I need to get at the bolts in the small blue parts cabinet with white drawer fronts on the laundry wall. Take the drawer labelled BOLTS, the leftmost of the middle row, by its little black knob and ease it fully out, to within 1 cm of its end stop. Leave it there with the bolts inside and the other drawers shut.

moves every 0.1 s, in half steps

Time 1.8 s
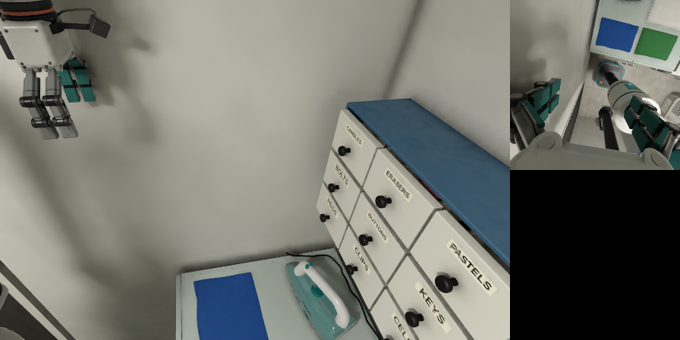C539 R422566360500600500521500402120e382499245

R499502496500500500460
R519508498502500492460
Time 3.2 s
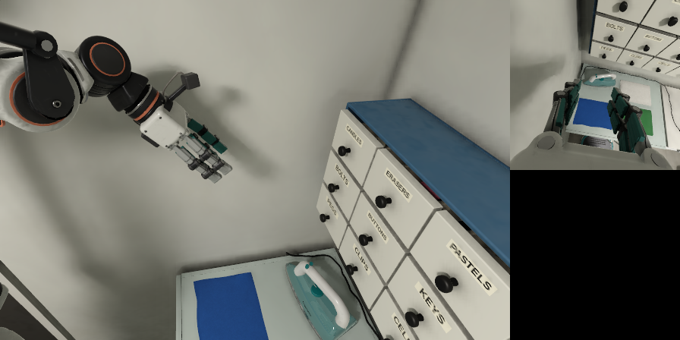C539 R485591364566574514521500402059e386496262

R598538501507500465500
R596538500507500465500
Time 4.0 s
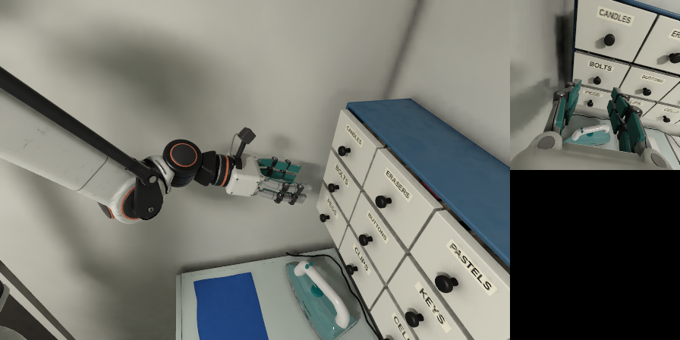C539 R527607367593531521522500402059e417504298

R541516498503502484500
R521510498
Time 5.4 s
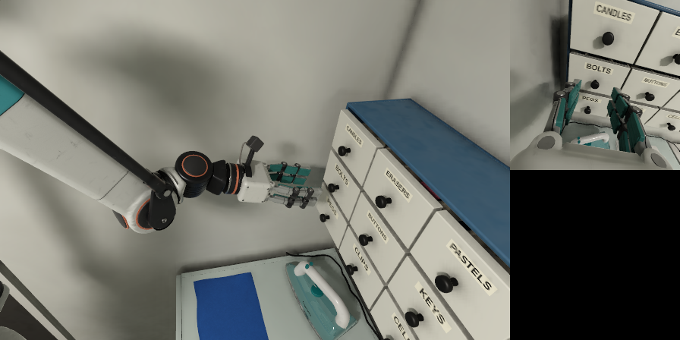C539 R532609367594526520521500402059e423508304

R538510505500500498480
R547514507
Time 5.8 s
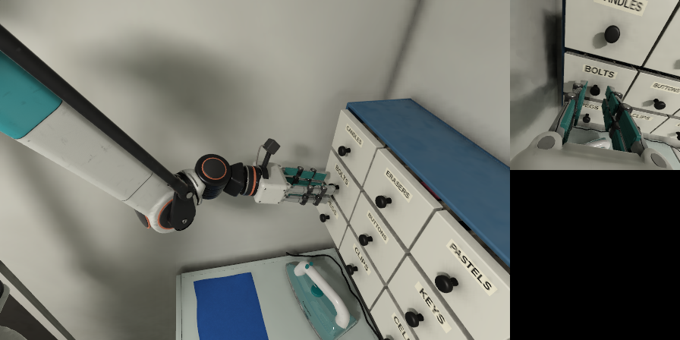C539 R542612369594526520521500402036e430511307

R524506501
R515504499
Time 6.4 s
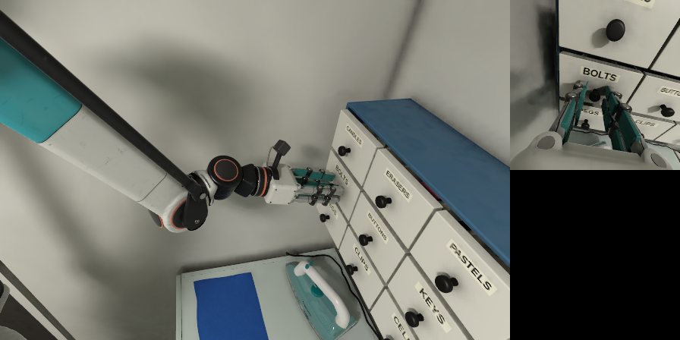C539 R546613370594526520521500402036e432513308

hold
hold
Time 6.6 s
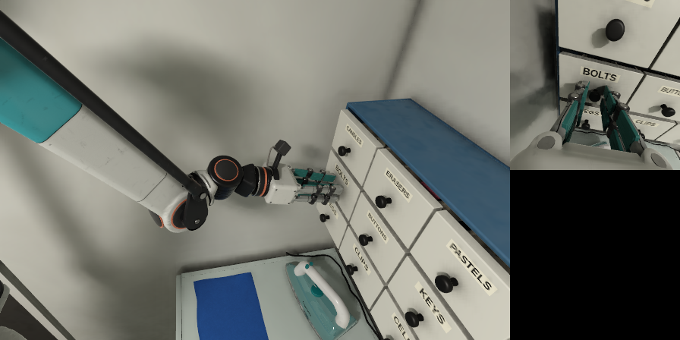C539 R546613370594526521521500402020e432513308

hold
R499500496500500500500
hold
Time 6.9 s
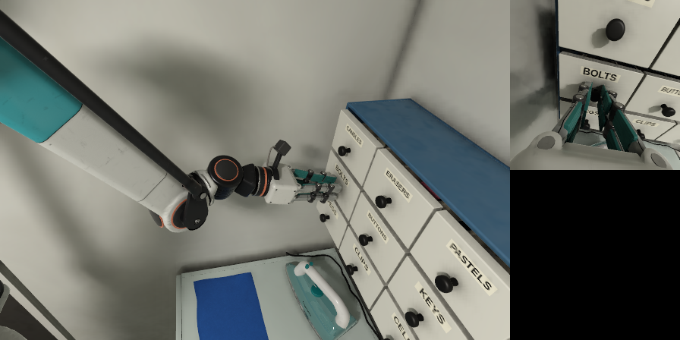C539 R546613370594526520521500402019e432513308

hold
R493500495
R483500493
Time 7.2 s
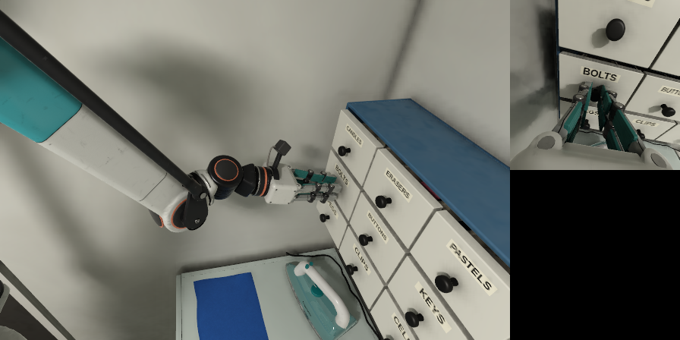C539 R546613370594526520521500402019e432513308

R469500490
R458500488
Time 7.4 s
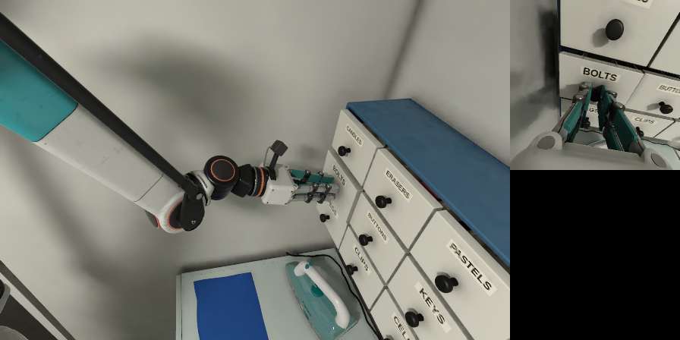C539 R543613369594526520521500402019e431512307

R448500486
R442500485
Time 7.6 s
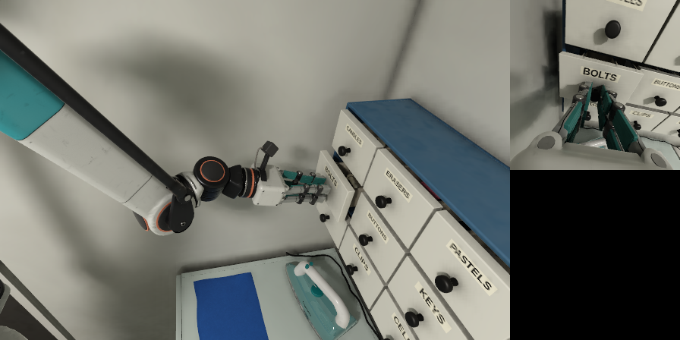C539 R538613368594526520521500402019e429511307

R440500484
R442500485
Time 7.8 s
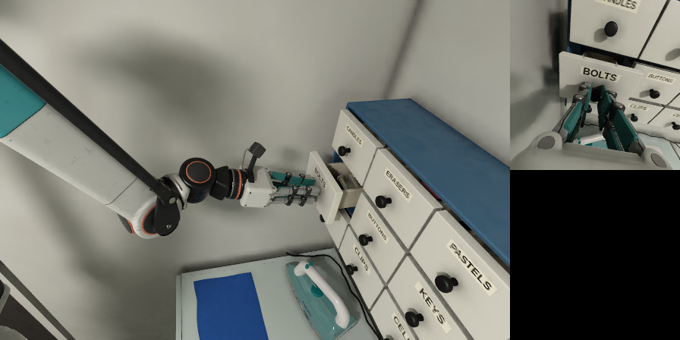C539 R531613367594526520521500402019e426510306

R448500486
R456500487
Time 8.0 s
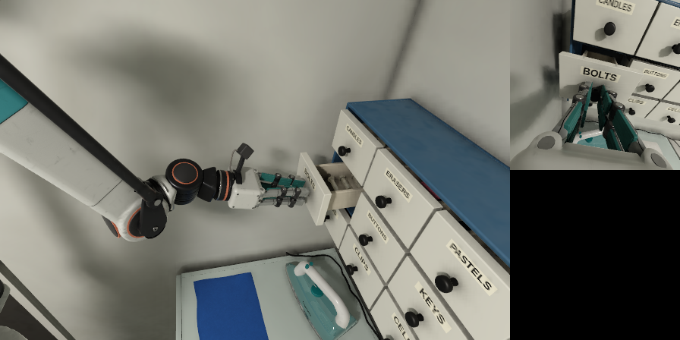C539 R526613366594526520521500402019e423508306

R463500489
R473500491
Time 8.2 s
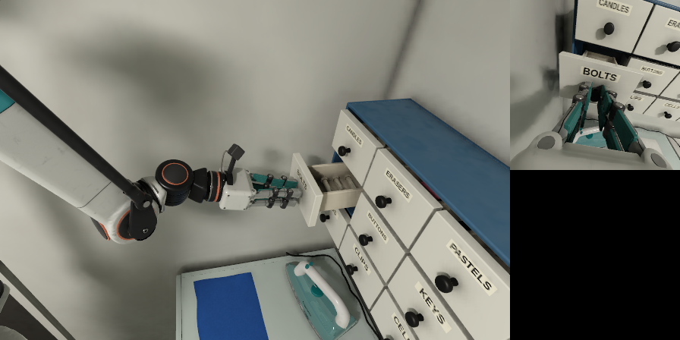C539 R522613365594526520521500402019e422508305

R479500492
R483500493
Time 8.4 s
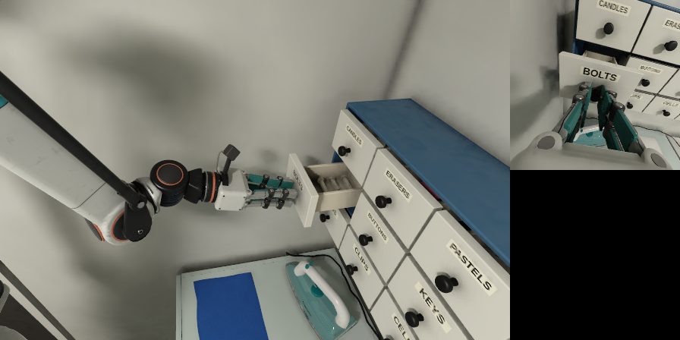C539 R520613364594526520521500402019e421507305

R487500493
R489500494
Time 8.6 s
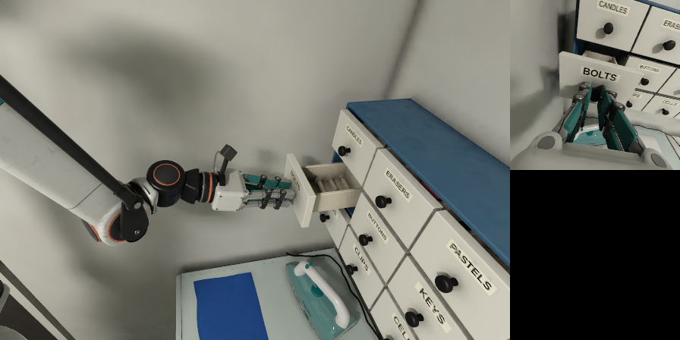C539 R519613364594526520521500402019e420507305

R491500494
hold
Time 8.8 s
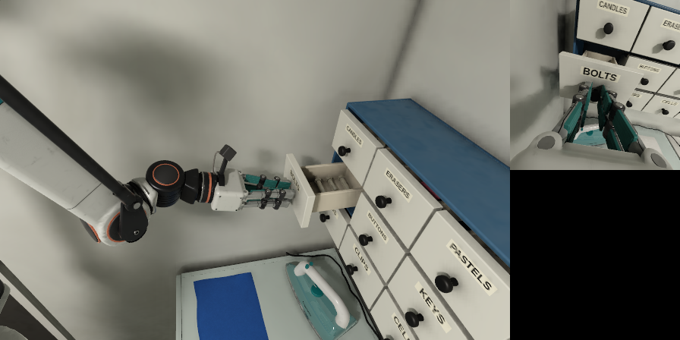C539 R519613364594526520521500402019e420507305

hold
R493500495500500500540
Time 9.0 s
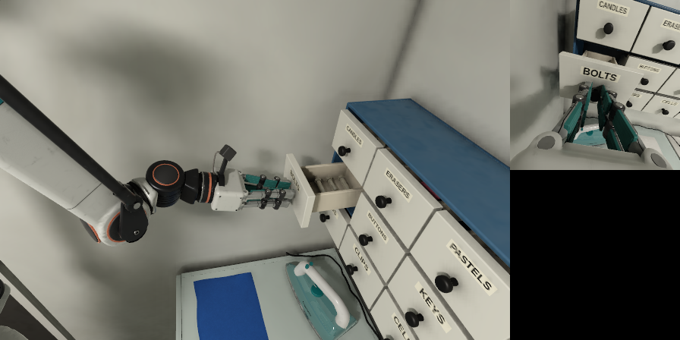C539 R519613364594526520521500402019e420507305

R495500495500500500540
R496500497500500500539
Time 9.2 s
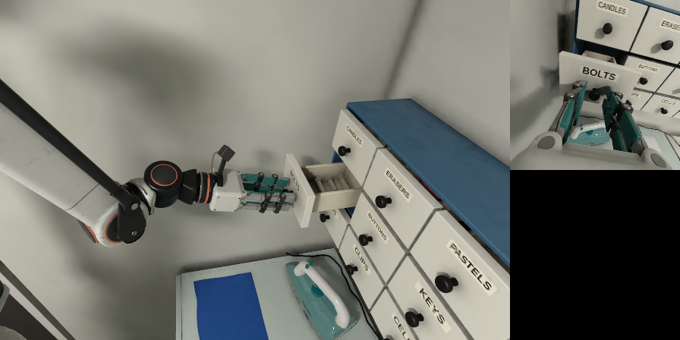C539 R518613363594526520521500402051e420507305

R500502500
R490498498
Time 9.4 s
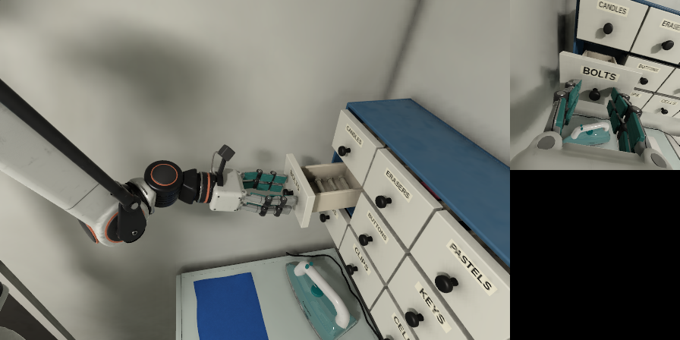C539 R518613364594526520521500402059e420507305

R473494493
R448486486
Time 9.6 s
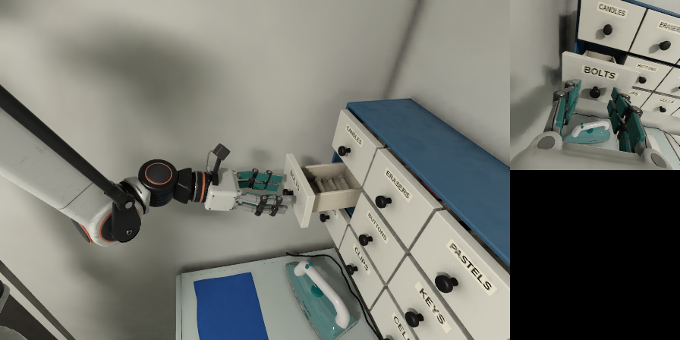C539 R514612363594526520521500402060e418506304

R432482483
R436484483
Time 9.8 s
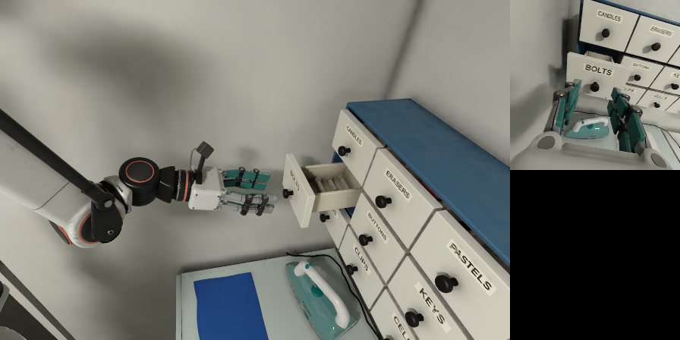C539 R506609361594526520521500402060e414504301

R453488489
R477496493
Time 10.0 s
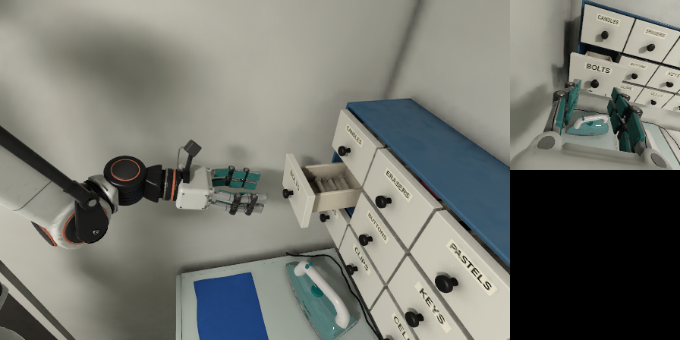C539 R502608360594526520521500402060e410502299

hold
hold
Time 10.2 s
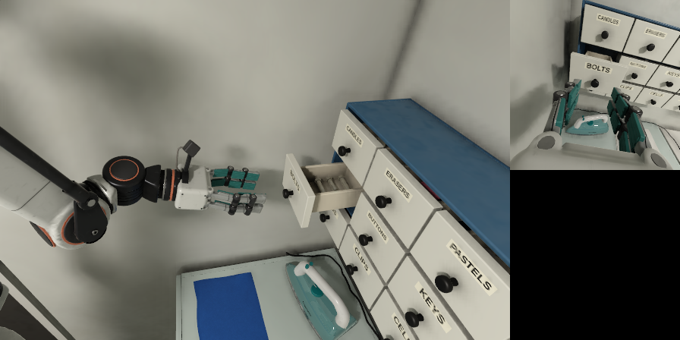C539 R502608360594526520521500402060e410502299

hold
hold
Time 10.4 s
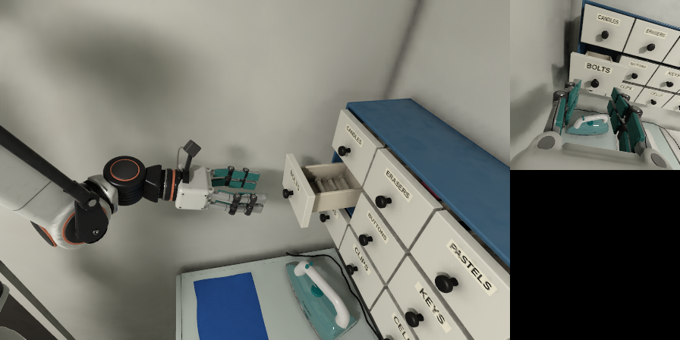C539 R502608360594526520521500402060e410502299

hold
R497500495
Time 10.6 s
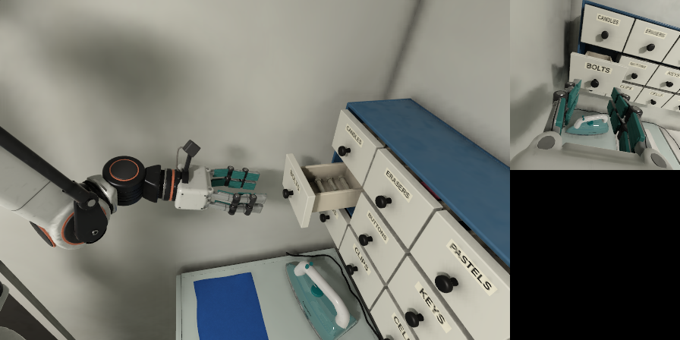C539 R502608360594526520521500402060e410502299

R495500495
hold
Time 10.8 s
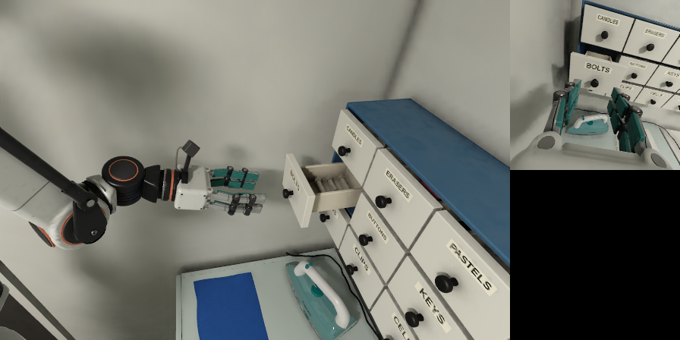C539 R501608360594526520521500402060e410502299

hold
R498500498
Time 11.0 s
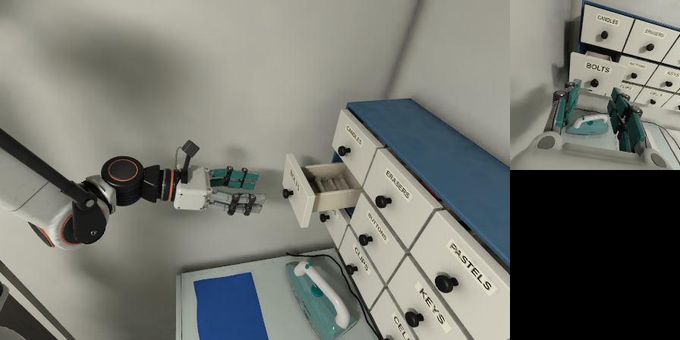C539 R501608360594526520521500402060e410502299

hold
hold
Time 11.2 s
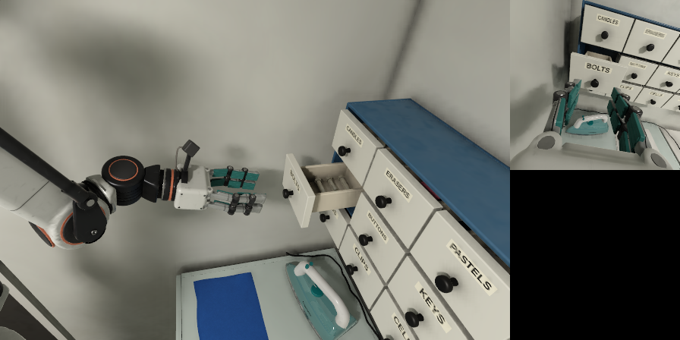C539 R502608360594526520521500402060e410502299

hold
hold
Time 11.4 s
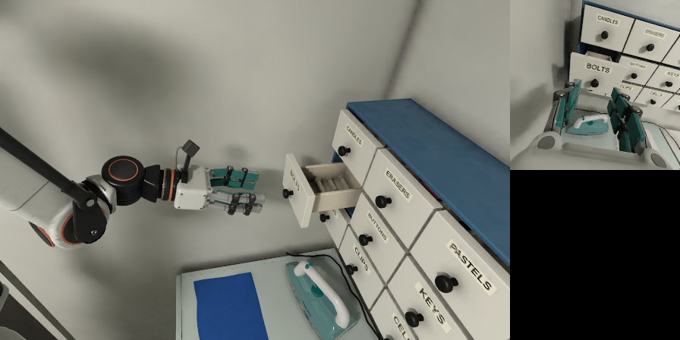C539 R501608360594526520521500402060e410502299

hold
hold
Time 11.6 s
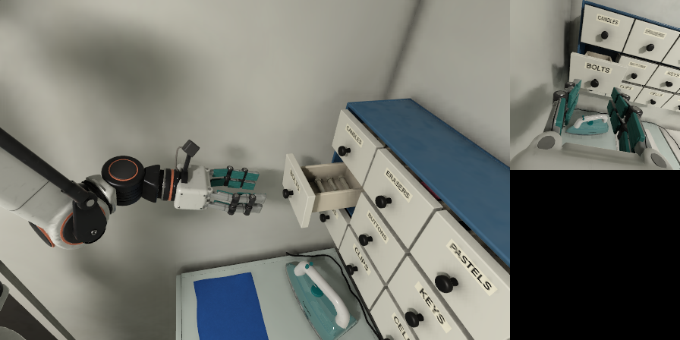C539 R501608360594526520521500402060e410502299

done
